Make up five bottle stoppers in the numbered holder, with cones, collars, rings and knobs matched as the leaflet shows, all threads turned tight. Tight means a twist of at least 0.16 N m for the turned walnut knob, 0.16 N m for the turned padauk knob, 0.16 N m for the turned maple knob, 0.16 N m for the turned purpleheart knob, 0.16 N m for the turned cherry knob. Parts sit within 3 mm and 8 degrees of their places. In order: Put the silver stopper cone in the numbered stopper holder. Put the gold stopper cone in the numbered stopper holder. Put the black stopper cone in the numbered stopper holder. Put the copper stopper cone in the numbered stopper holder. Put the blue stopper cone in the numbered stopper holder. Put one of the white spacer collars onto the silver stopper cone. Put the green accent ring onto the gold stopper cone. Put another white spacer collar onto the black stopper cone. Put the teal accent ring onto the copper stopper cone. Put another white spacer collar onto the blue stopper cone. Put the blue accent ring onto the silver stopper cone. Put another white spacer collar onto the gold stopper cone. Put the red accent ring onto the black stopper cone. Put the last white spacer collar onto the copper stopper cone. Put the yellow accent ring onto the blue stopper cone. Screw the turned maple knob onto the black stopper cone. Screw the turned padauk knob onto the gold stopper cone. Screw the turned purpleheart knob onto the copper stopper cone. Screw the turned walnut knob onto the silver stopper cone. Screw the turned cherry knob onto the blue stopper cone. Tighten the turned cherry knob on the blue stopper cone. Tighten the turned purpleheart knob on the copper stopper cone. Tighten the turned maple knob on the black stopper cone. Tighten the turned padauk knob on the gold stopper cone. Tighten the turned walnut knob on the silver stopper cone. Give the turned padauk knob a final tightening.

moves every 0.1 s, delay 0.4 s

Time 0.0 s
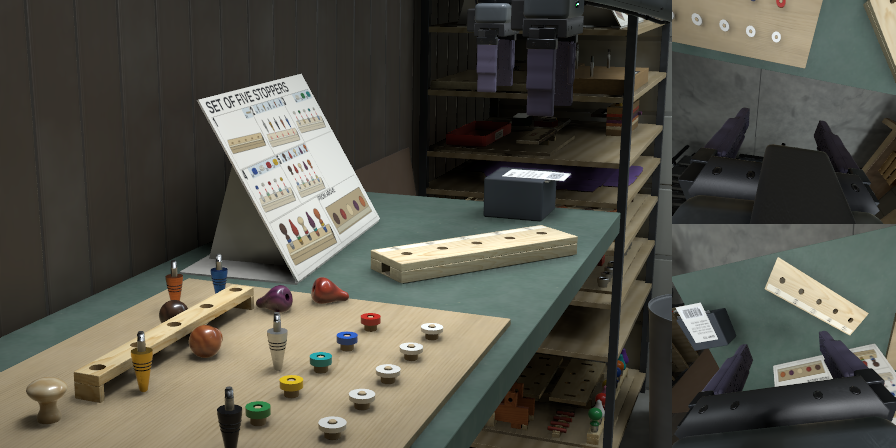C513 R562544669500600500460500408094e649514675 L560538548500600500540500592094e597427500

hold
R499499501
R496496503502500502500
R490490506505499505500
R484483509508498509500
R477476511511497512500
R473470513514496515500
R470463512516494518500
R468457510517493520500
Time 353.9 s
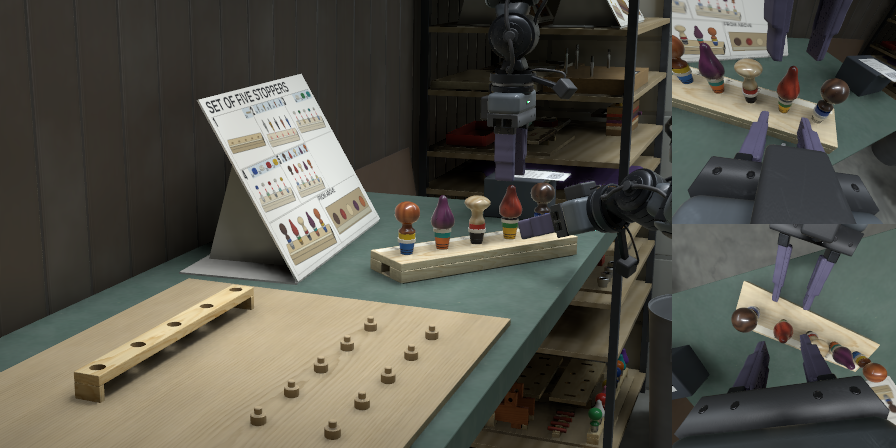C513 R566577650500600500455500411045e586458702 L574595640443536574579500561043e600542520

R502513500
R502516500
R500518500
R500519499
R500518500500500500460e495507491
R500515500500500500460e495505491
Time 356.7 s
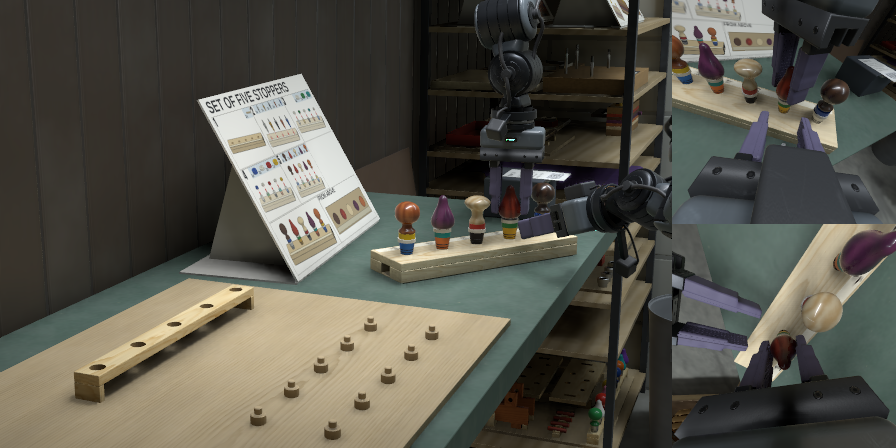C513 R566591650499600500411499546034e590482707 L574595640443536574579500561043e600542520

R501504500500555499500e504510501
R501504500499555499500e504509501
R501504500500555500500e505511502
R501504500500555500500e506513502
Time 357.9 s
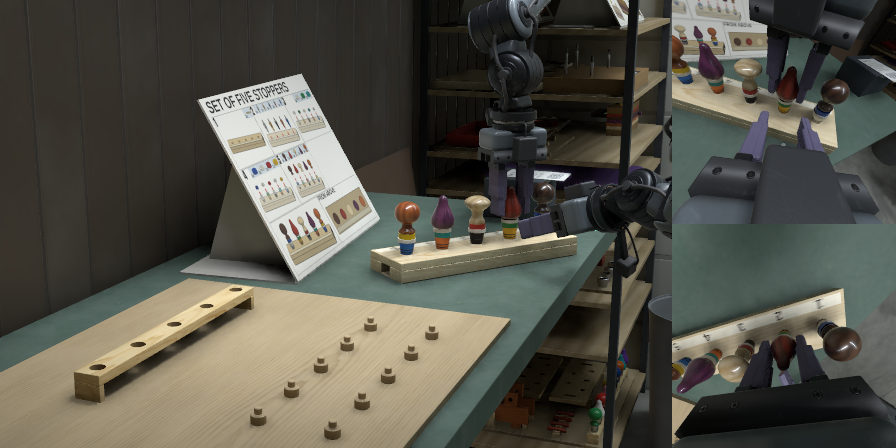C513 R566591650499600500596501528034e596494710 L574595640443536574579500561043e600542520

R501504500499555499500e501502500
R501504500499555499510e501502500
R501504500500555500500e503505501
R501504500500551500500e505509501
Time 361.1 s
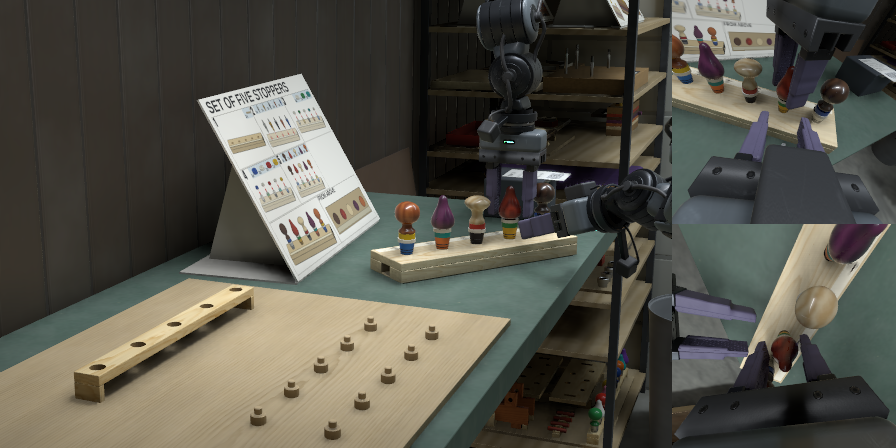C513 R566592650500600500405500531044e587476704 L574595640443536574579500561043e600542520

R499499499500454500460
R500500500500461500460
R501500500500466500500e491480485
R501500500500480500490
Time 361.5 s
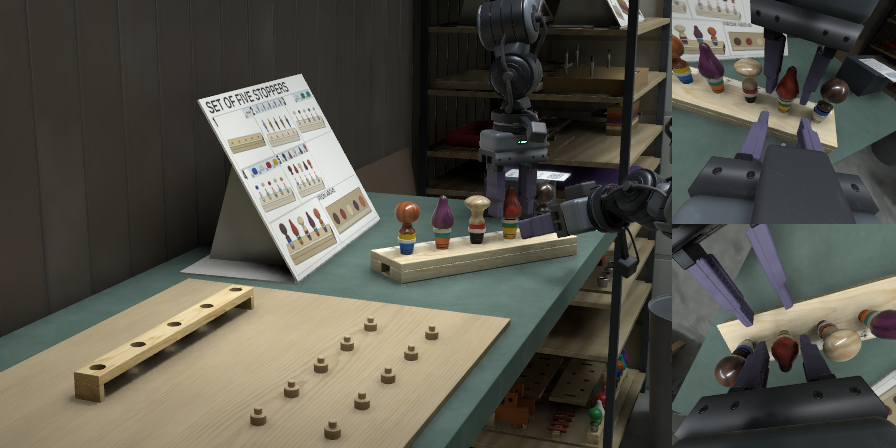C513 R567592650500600500413500451044e587475704 L574595640443536574579500561043e600542520

R500500501500494500490e496492492
R500500501500499500490
hold
hold
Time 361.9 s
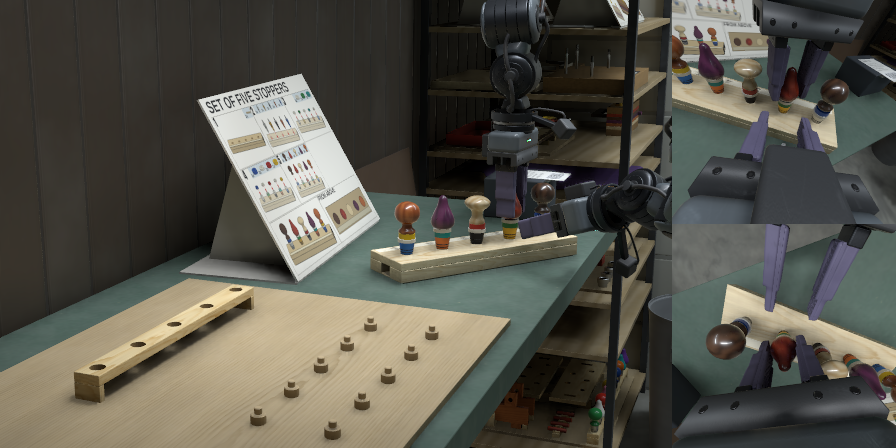C513 R566592650499600500453499412034e584469699 L574595640443536574579500561043e600542520

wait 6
R500501501501523499500
R501502501500546499500e508521514
R501503501500554500500e512526520
R501503501500554500500
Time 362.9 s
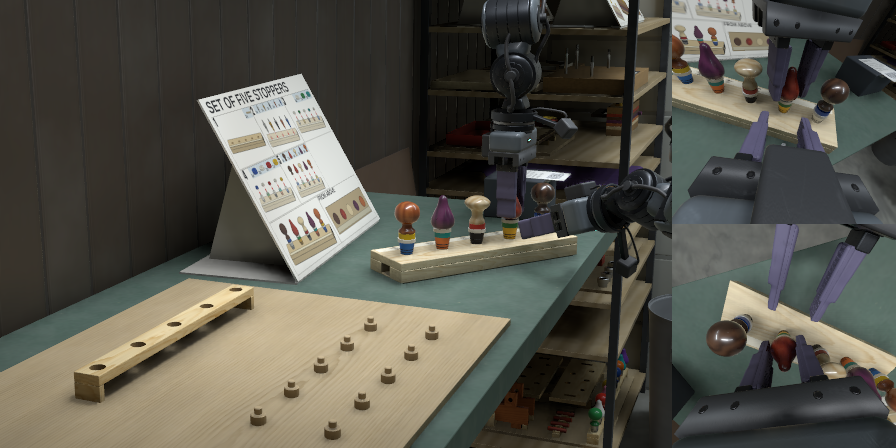C513 R566592650499600499455499411034e583466697 L574595640443536574579500561043e600542520

R501503501500554500500
R501502500500555500500
R501503500500555499500
R501503500500554499500
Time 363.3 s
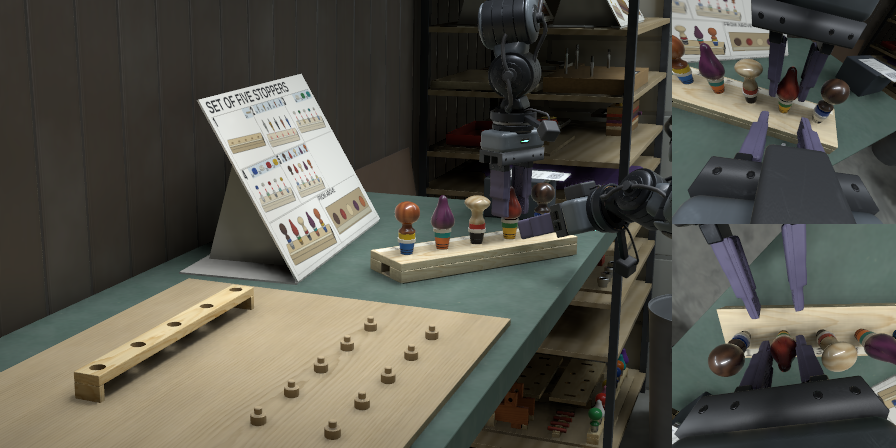C513 R566592650500600500415499447034e586473702 L574595640443536574579500561043e600542520

R501503500500554500500
R501503500500554500500
R501502500500554500500
R501502500500555500500e506512504
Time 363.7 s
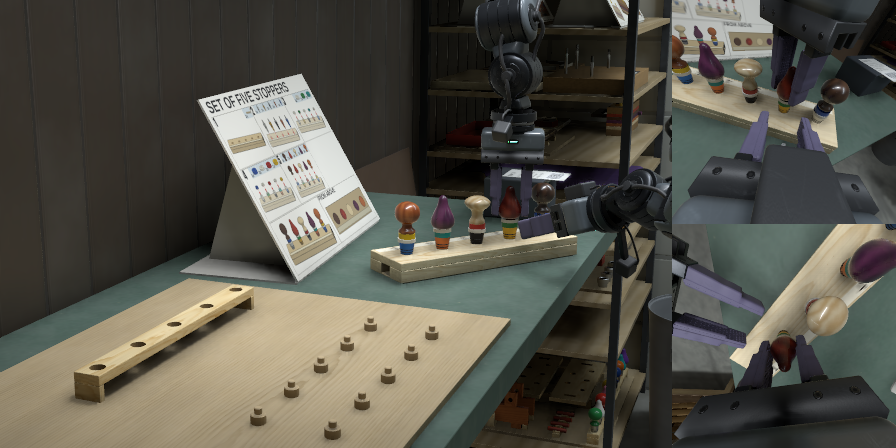C513 R566592650500600500404500527034e589480706 L574595640443536574579500561043e600542520

R501503500499555500500e504507503
R501502500500554500500
R501502500500554500500
R501502500500554500500e505511502
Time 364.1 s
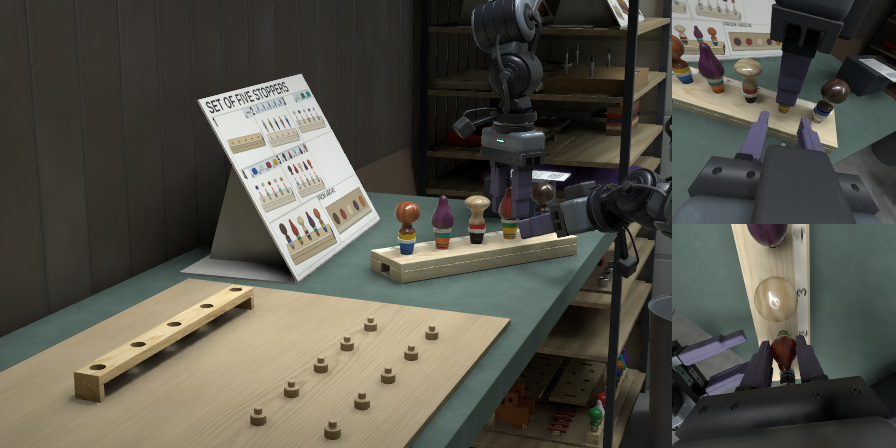C513 R566592650500600500455500589034e592486709 L574595640443536574579500561043e600542520

R501502500500554500500
R500503499500555500500
R500502499499555500500
R500502499499554500500
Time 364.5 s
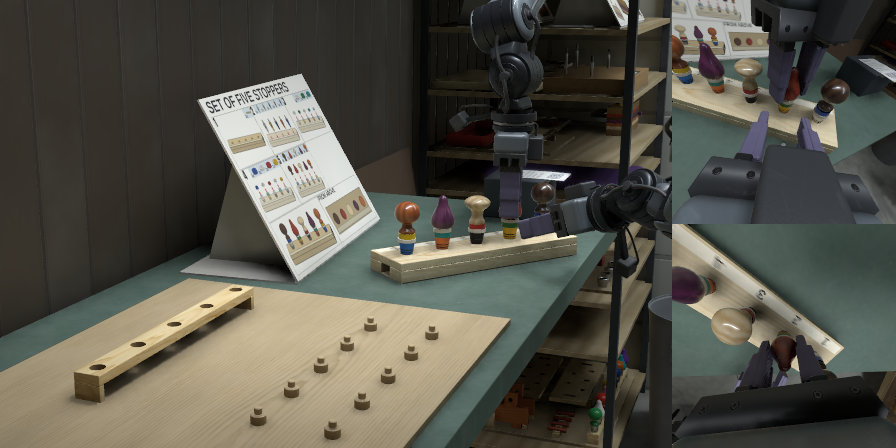C513 R566592650499600500536500593034e594490710 L574595640443536574579500561043e600542520

R500502499500554500500e504507501
R500502499500555500500e502503500
R500502499500555501500e499498500
R500502500500554501500e500500500
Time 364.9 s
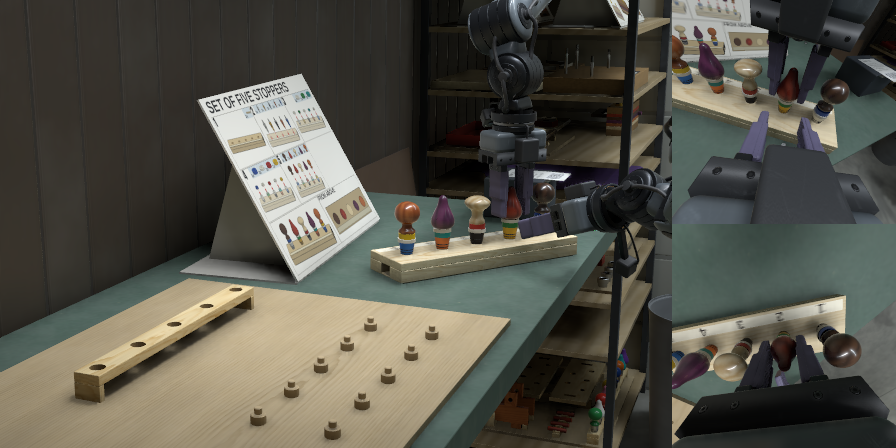C513 R567592650500600500593500537034e597495710 L574595640443536574579500561043e600542520

R500502500500554500500e500500500
R500502500500555500510e499499499
R500502500500554501500
R500502500500550501500
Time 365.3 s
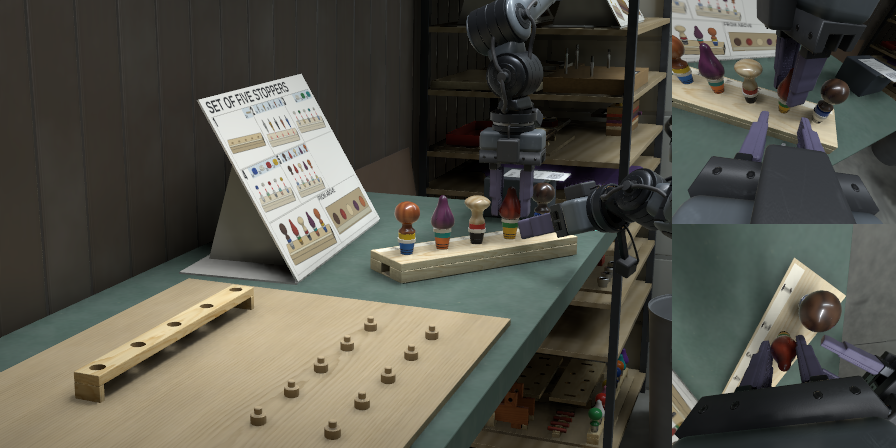C513 R567592650500600500590500456034e598497710 L574595640443536574579500561043e600542520

R500502500500531500500
R499502500500507500500
R499500499500479500500e495493498
R500499499500457500500
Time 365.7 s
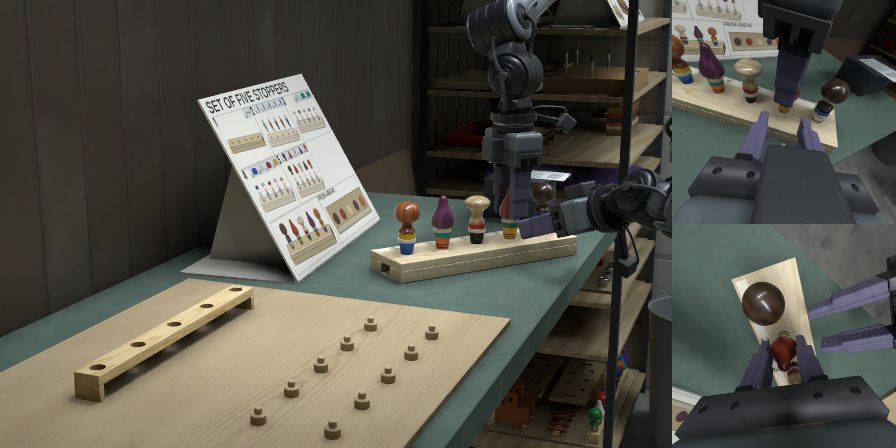C513 R567592650500600500528500404034e598497711 L574595640443536574579500561043e600542520

R499499500500448501500
R500500500500446500500
R501500499500447500500e493488498
R500499499500447501500
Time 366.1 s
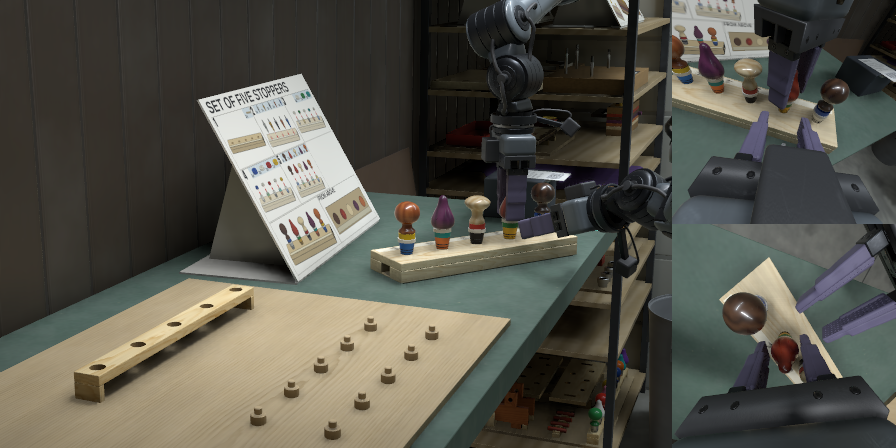C513 R567593650500600500516500401044e598498711 L574595640443536574579500561043e600542520

R500499500500446500500
R500500501500446500500
R500500501500447500500e494487498
R500500500500447500500
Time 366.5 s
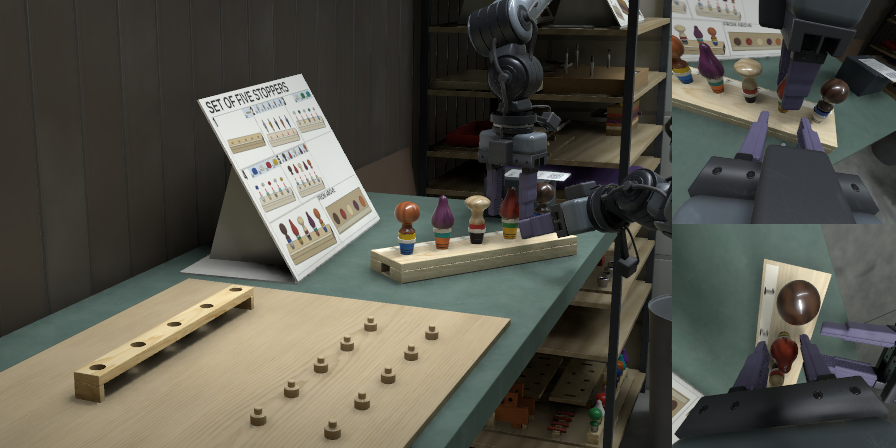C513 R567593650500600500582500443044e596493710 L574595640443536574579500561043e600542520

R499500500500447501500
R500500500500446500500e493487495
R501499500500446500500
R500499500500447501500
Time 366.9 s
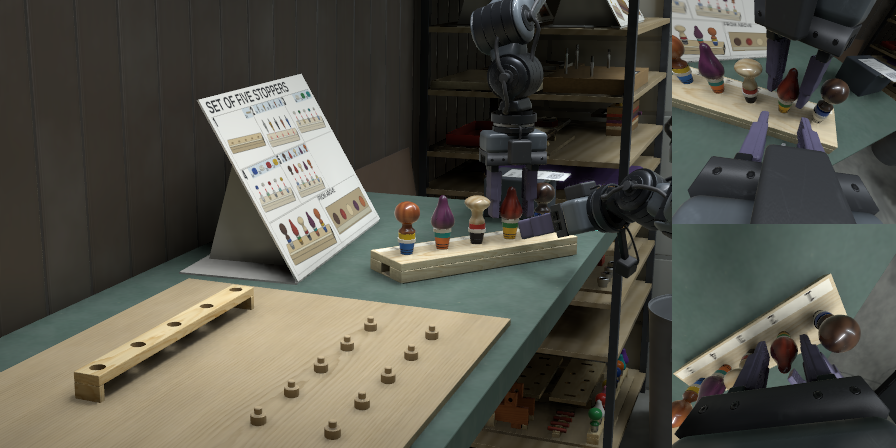C513 R567592650500600500597500522044e593488709 L574595640443536574579500561043e600542520

R500500500500447500500e492486492
R500500499500446500500
R499499500500446500500
R500500501500446500500e497495496
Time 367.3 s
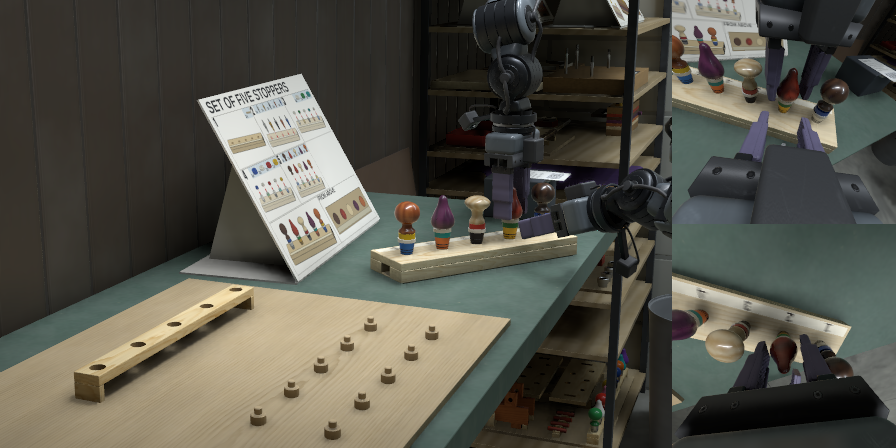C513 R567592650500600500550500587044e590483707 L574595640443536574579500561043e600542520

R500500500500447500500e500500500
R501500500500447500500e501500502
R500499500500446500500e500499500
R499500500500446500460e500500500
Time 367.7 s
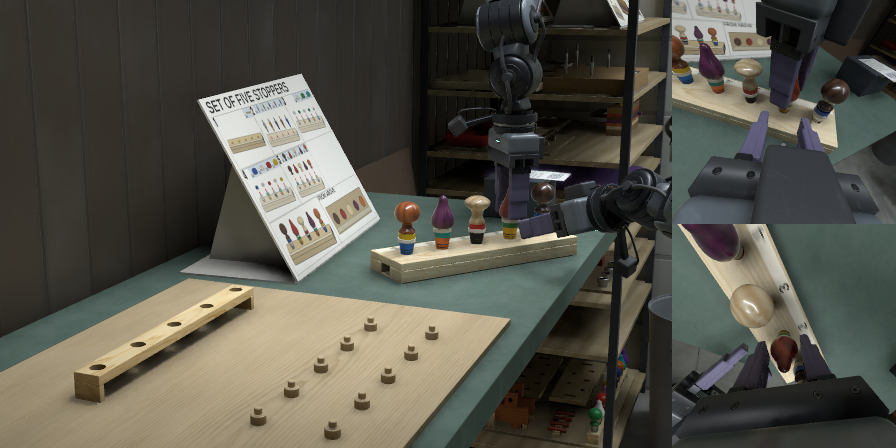C513 R567592650500600500470500595044e587477704 L574595640443536574579500561043e600542520

R500500500500447500460e499498499
R501500500500450500460e501500502
R500499500500469500500
R500500500500490500460
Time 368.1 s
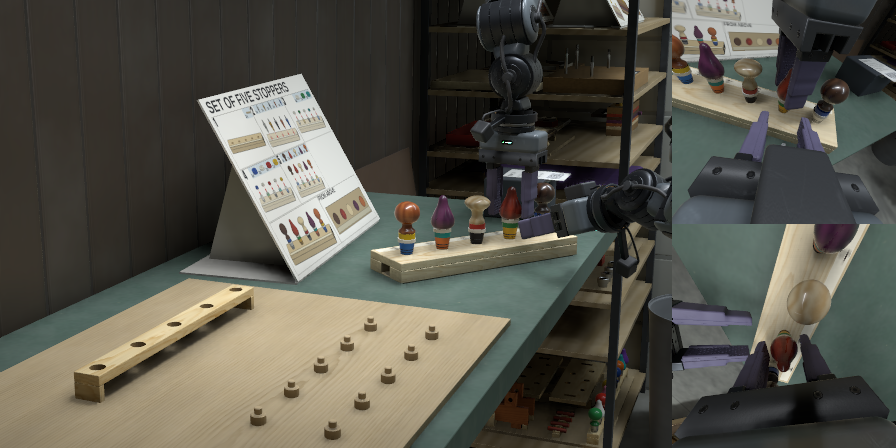C513 R567592650500600500409500542044e587477704 L574595640443536574579500561043e600542520

R500501500500499500490
R500501500500500500490
R500501500500500500490
hold
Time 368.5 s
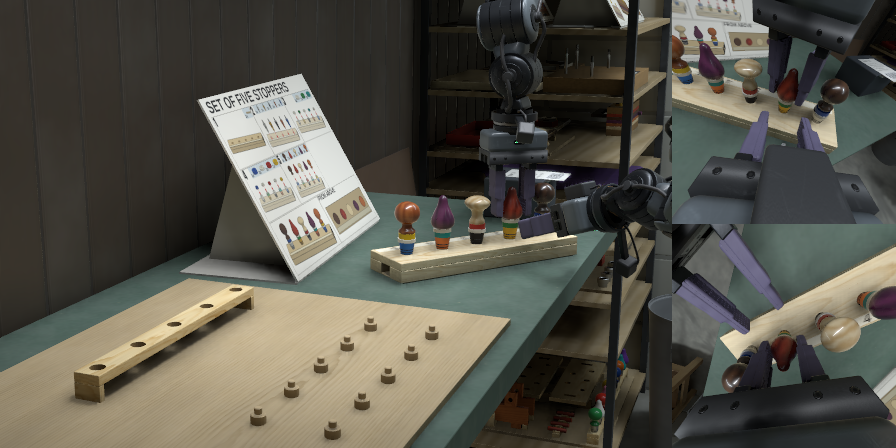C513 R567592650500600500403500477035e587476704 L574595640443536574579500561043e600542520

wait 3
R500502500500523500500
R500503500500546500500
R500503500500553501500
R500503500500552501500
R500503500500552500500
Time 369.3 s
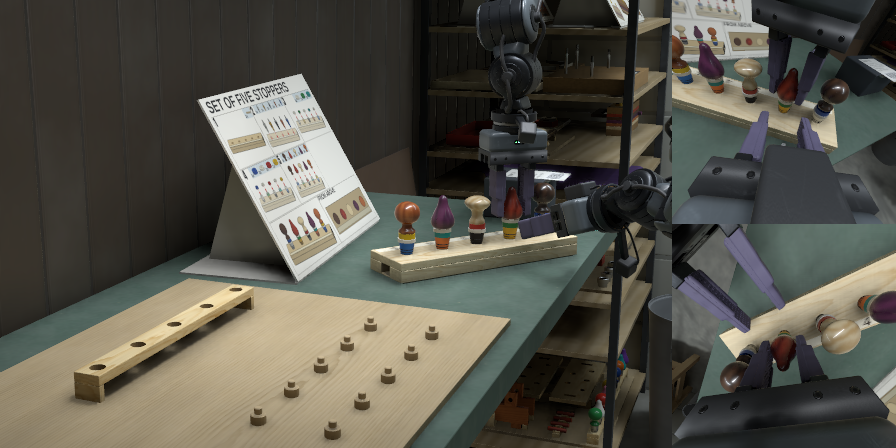C513 R567592650500600500403500475034e587476704 L574595640443536574579500561043e600542520

R500503500500552500500
R500503500500552500500
R500503501500552500500e505510503
R500503501500552500500
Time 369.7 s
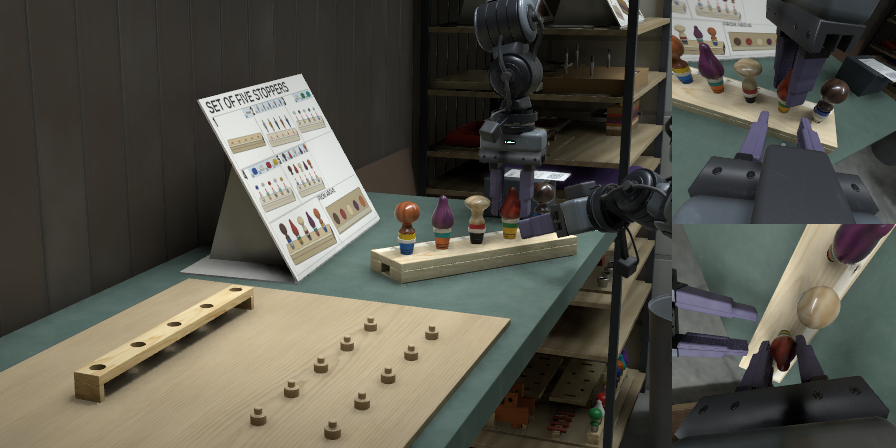C513 R567592650500600500411500546034e590482707 L574595640443536574579500561043e600542520

R500503501501552500500
R500503501501551500500
R500503501501552500500
R500503501500552500500
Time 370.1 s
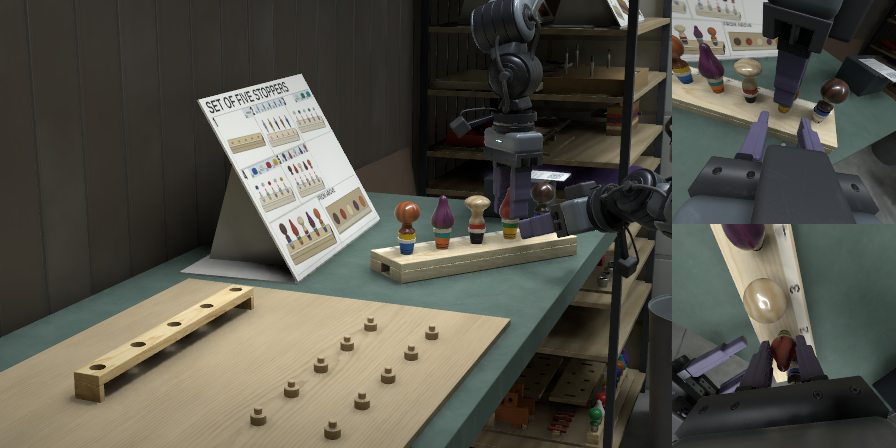C513 R567592650500600499470501595034e593487709 L574595640443536574579500561043e600542520

R501503501500552500500
R501503501500552500500e504510499
R501502501501548499500
R501497501500530499500e499498500
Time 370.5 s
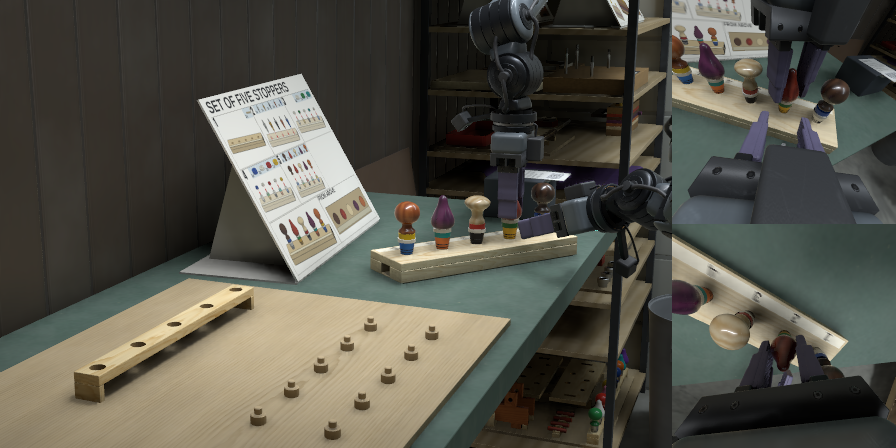C513 R566592650500600500546500589034e595493710 L574595640443536574579500561043e600542520

R501491500500511500500e495487501 L500500501
R501487500e494483501 L496500506
R500487500e495486500 L491500511
L489500514500499500500
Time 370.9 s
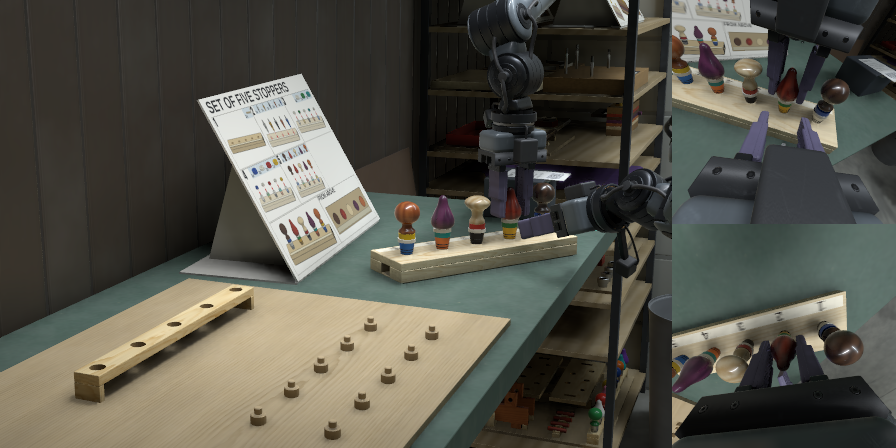C513 R566592650499600500594501533034e598497711 L574595640443536574579500561043e600542520

R500497501 L488500515
L489500515
L489500513
L491499511
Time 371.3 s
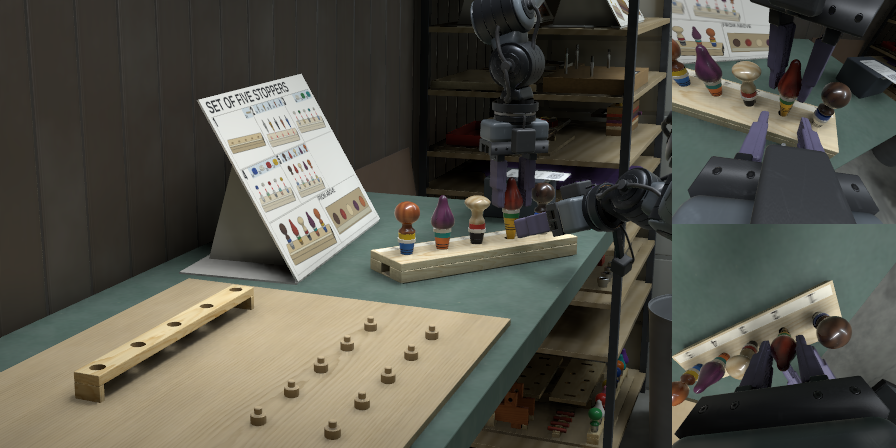C513 R567587650499600500597501524034e596491711 L572595642443536574579500561043e599542522

L493500509500500499460
L496500506500500499460
L498500502500500500460
R500500499
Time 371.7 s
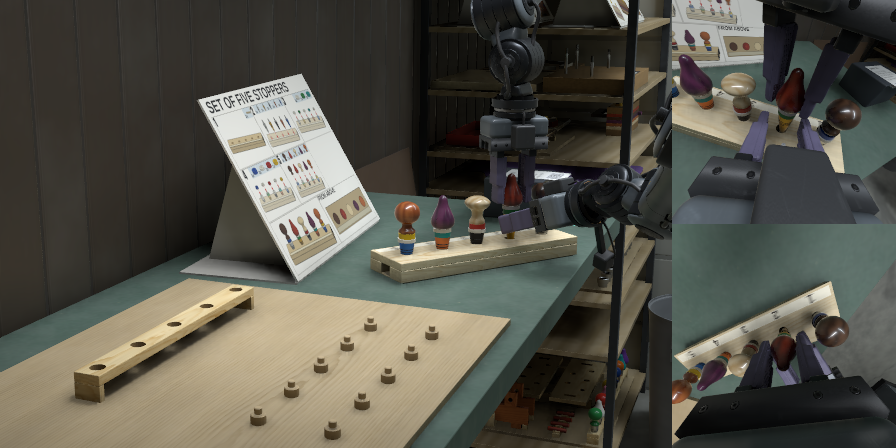C513 R567587650499600500597501524034e596490711 L567595649442536574579500562043e598542528

L500500499500500500468
hold
hold
hold
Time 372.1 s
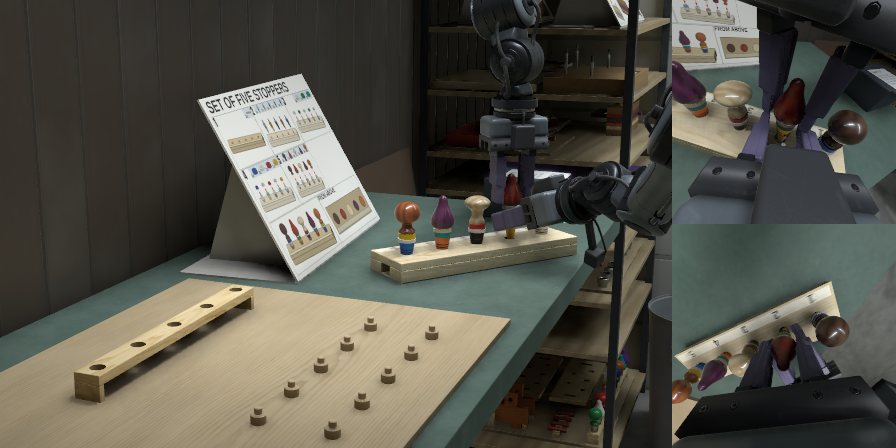C513 R567587650499600500597501524034e596490711 L565595652443536574579499562032e597542530

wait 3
R501500501500517499500
R501500501500534499500e497496498
R500500500500539500500
R500500500500539500500
R502500500500539499500e499501498
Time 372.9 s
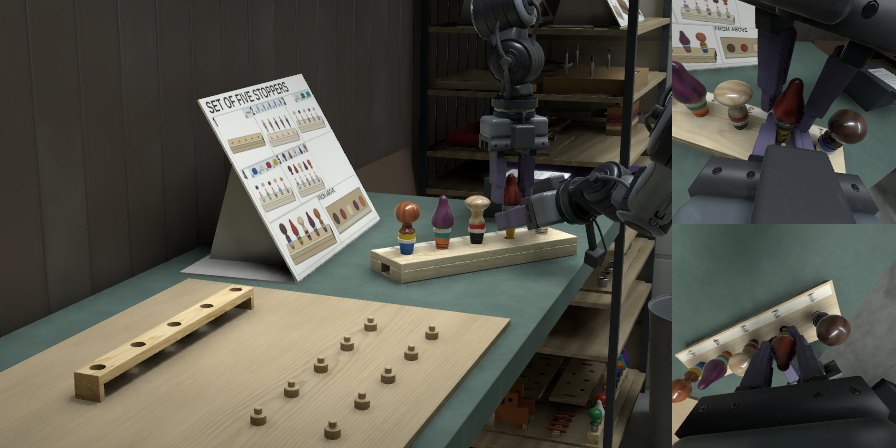C513 R566587650499600500597501524034e596490711 L565595652443536574579499562024e597542530

R501500500500537499500e496493498
R500499500500523499500
hold
R501500499500502500500
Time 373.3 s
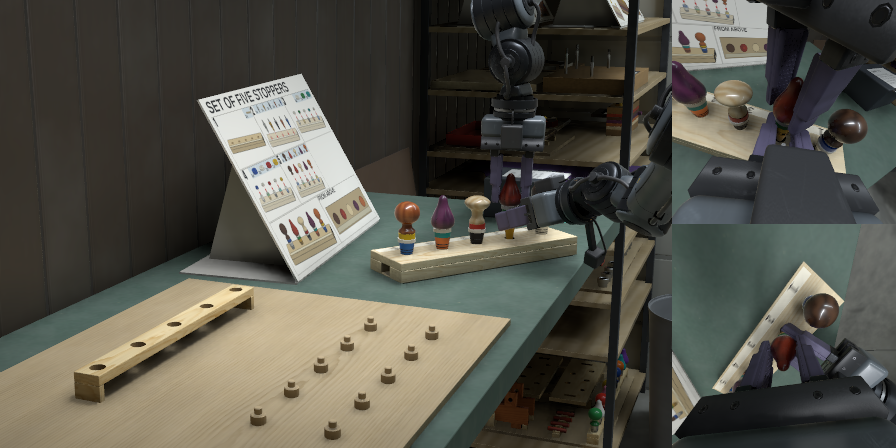C513 R566587650499600500595501470034e596491712 L565595651443536574579499561023e597542530

hold
hold
R500500500499518500500
R500500500499535500500
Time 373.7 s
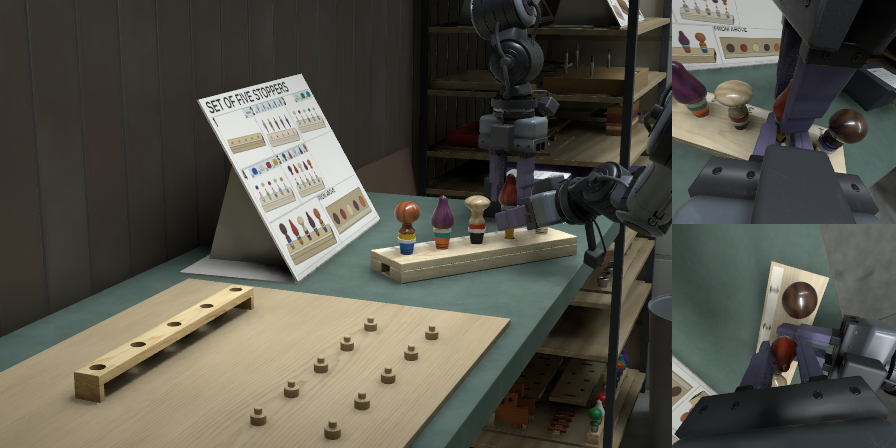C513 R567587650500600500580500439033e595489711 L565595651443536574579499561022e597542530

R500500500500541500500e498497499
R500500499500542499500
R499499500500543499500e500501500
R500500500500540500500
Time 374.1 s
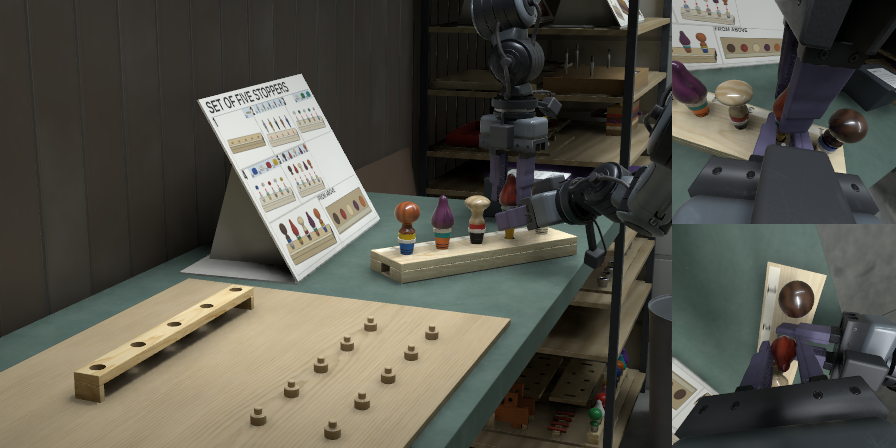C513 R567587650499600500572500431033e596490711 L565595651443536574579499561022e597542530

R500500500500525500500
hold
R500500500500502500500
hold
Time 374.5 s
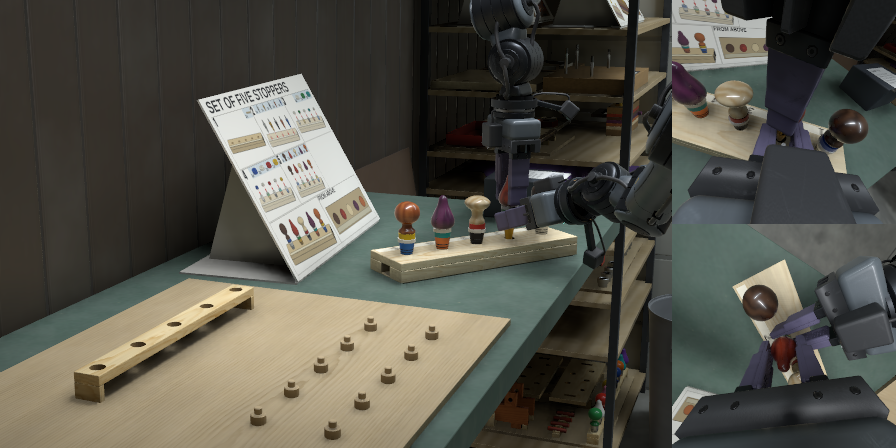C513 R567587650500600500518500402034e595490711 L565595651444536574580499561023e597542530

L500500500500500500520
hold
hold
hold
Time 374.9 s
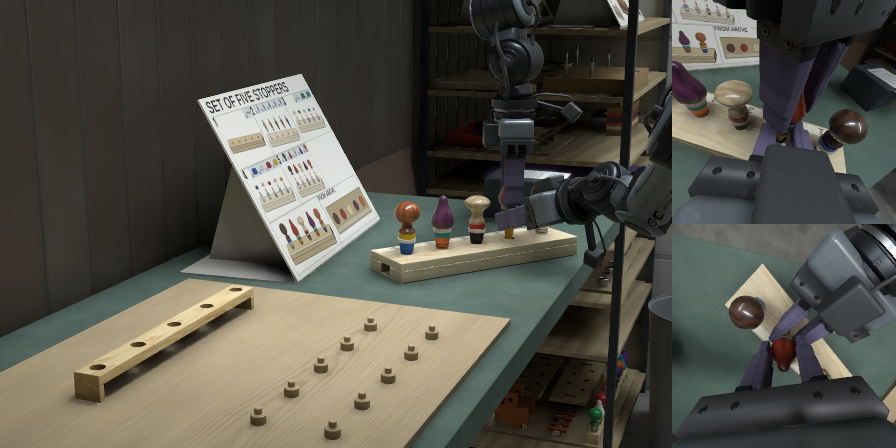C513 R567587650500600500496500400034e596492711 L565595651443536574579499561023e597542530

hold
hold
L501500499
L505500494
L510500487
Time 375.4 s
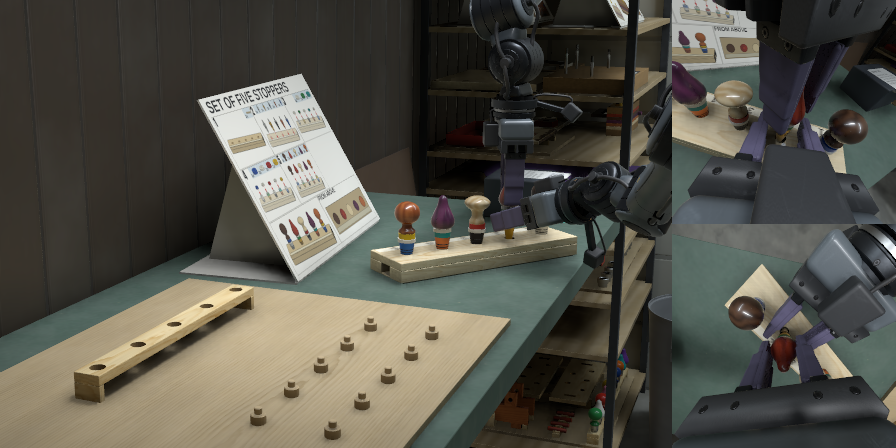C513 R567587650500600500496500400034e596492711 L565595651443536574579499561043e597542530

R500500500 L515500481e503499485
L517500478e504498483
L515500481e505499485
L511501487
L505500493
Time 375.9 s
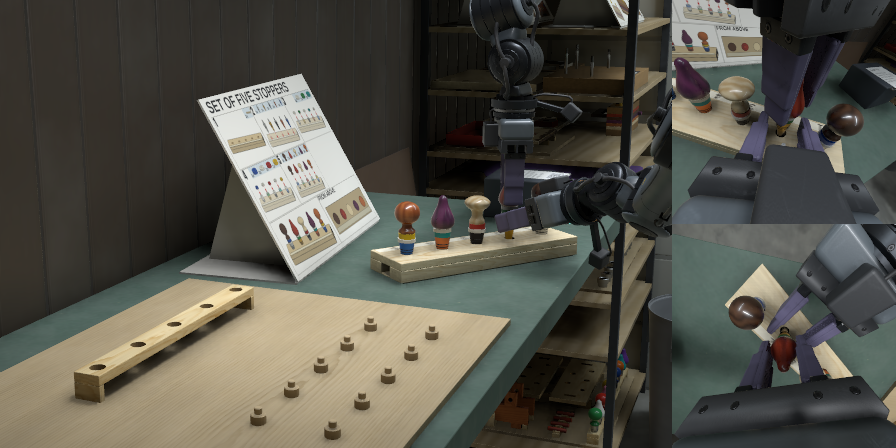C513 R567587650500600500496500400034e596492711 L567595649443536574579499561043e598542527

hold
hold
hold
R500506499
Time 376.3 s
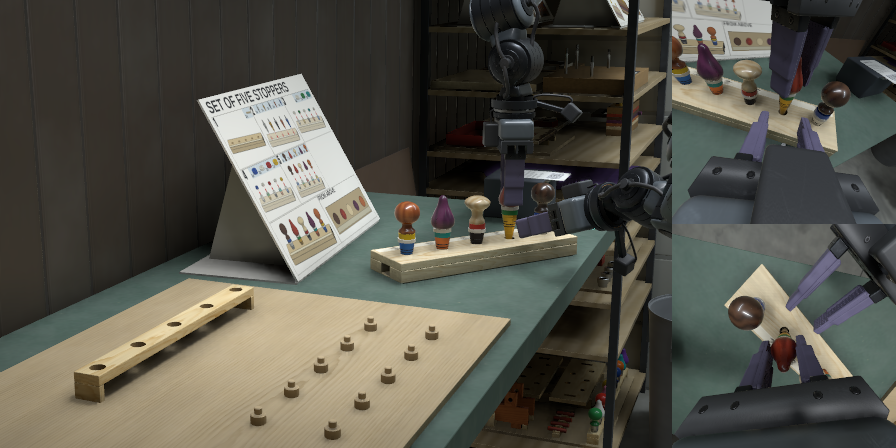C513 R567587650500600500496500400034e596492711 L574595640443536574579499561043e600542521

R500513499500500500511
R500513499
R499509500
R499505500
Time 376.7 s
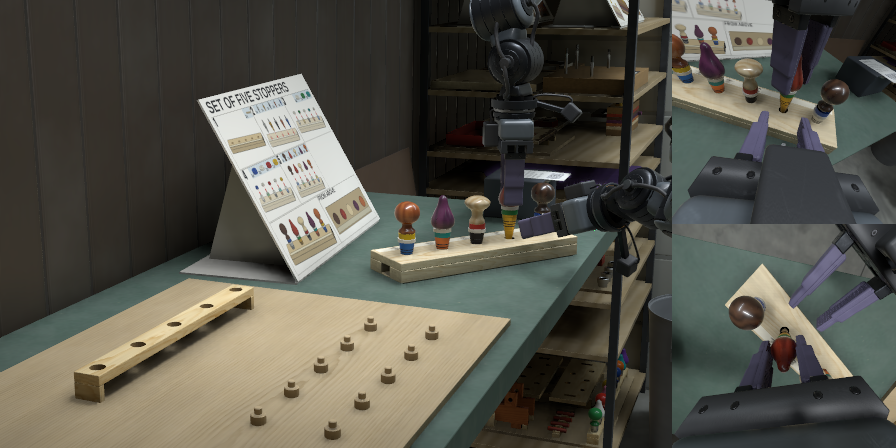C513 R567587650500600500496500400034e596492711 L574595640443536574579499561043e600542520

hold
hold
hold
hold
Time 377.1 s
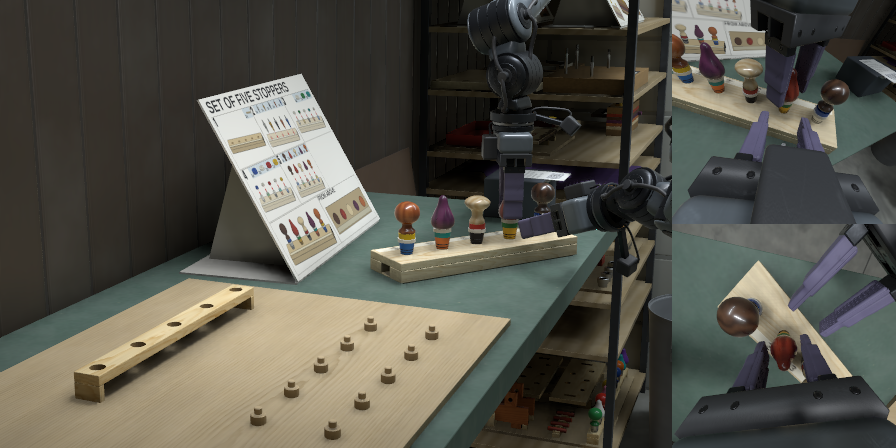C513 R566592650500600500496500400045e596494710 L574595640443536574579499561043e600542520

hold
R500491500 L508500505
R501480500 L517500510
R504471503500499500500e499479509 L524500514
R506468504500494500500e497470509 L527500514
R505478503500477500500e497475506 L523499513
R504491502500460500500e498486502 L516500509
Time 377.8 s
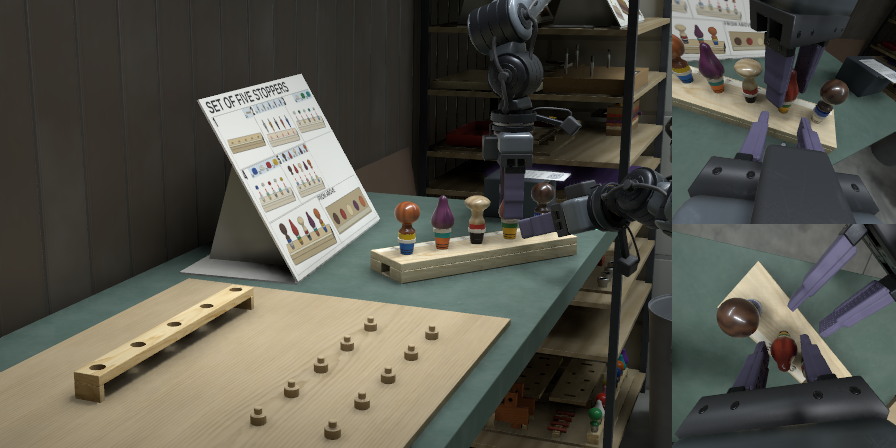C513 R566591649500600500496500400045e596494710 L575595641443536574579499561043e600542521

R503497501500452500500e498490500 L508500504
R502498501500450500500
R502499501500450500500 L500500500
R503499501500450500500e497490498
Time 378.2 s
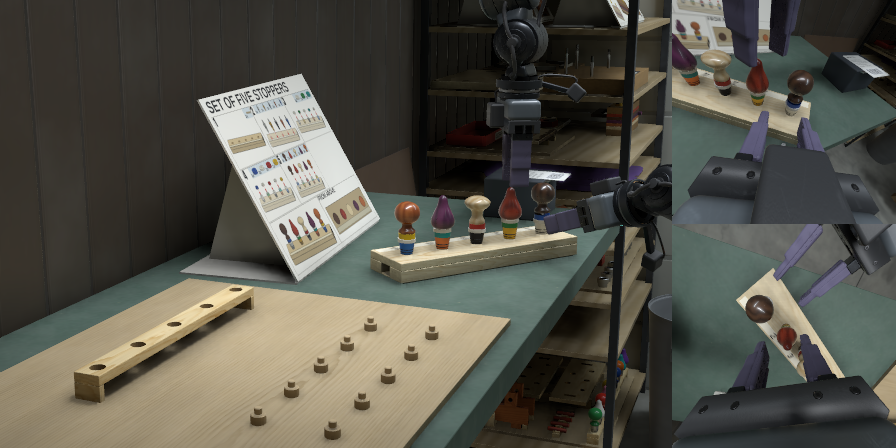C513 R568579651499600500512500401045e595484713 L586594647443536574579499561043e606546527

R503498502500449500500
R502498502500449500500
R503499502500449500500
R504499501500449500500e498490499
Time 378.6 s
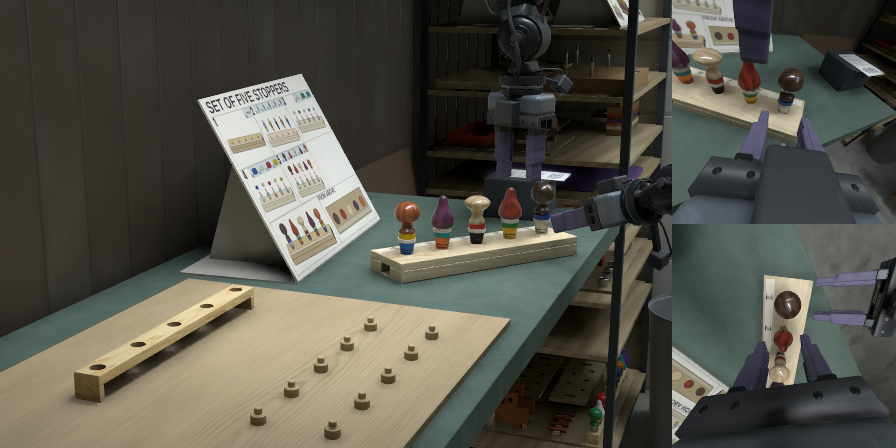C513 R570578651500600500583500444045e594478714 L588595648443536574579499561043e608546528

R504499502500450500500e497489497
R504499502500450500500e498488499
R504499503500449501500
R503500503500449501500
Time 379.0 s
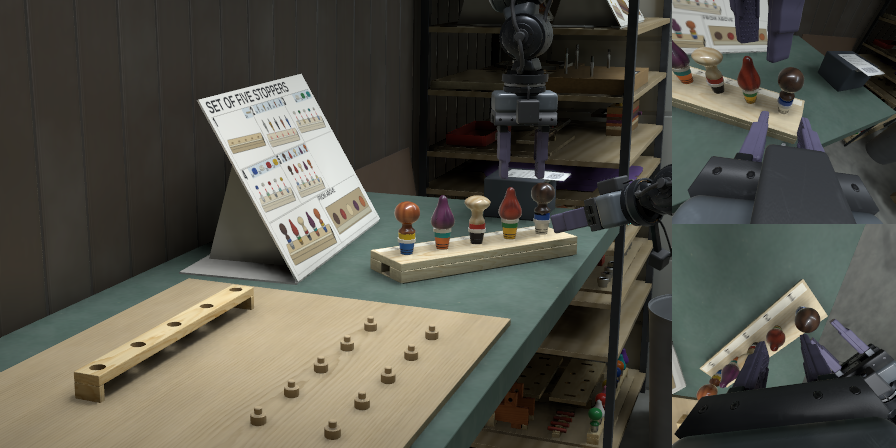C513 R571577652500600500600500509045e594476714 L588595648443536574579499561043e608546528

R504500503500449500500
R504500502500449500500e497488498
R504500502500450500500
R504499502500450500500
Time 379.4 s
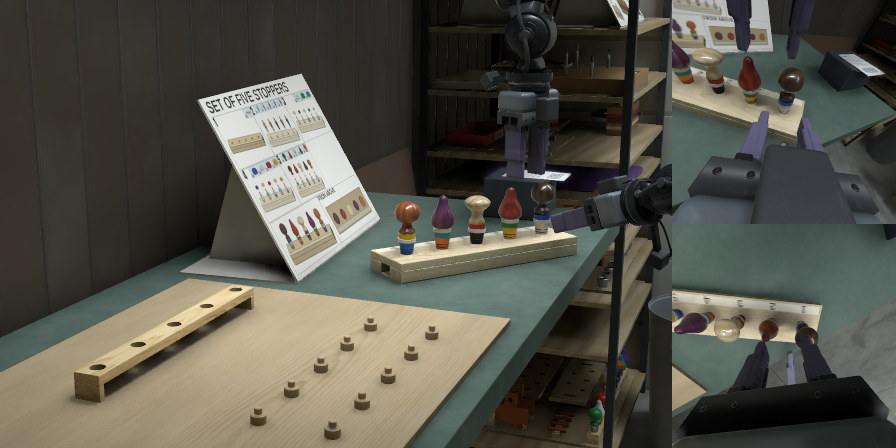C513 R573577653500600500564500577045e593471713 L588594648443536574579499561043e608546528

R505499502500449500500e501498502
R505500503500449500500e503502504
R504500503500449500500
R504500503500449500500
